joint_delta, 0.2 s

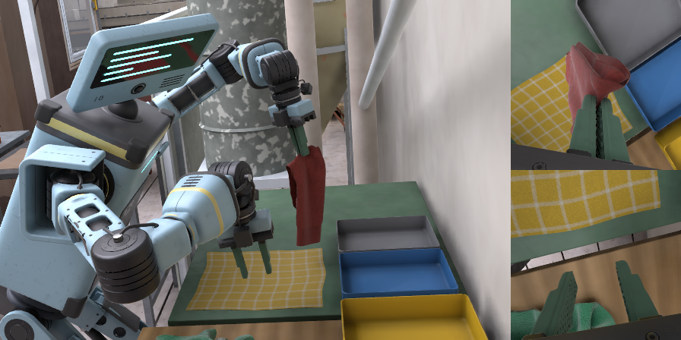R joints 108 62 -73 130 84 -92 -23, 428 -250 118, 15 7 -99, 99 -1 15, 40. L joints 151 19 -101 89 110 -84 111, 535 53 279, 20 -3 -98, 67 -72 15, 3. Torso joints 373. Base. Camera 569 -1470 720, -9 95 -30, 99 7 -9

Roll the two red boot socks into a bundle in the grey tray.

R501497499499500498502500 L500503500502499501499497 B498486491
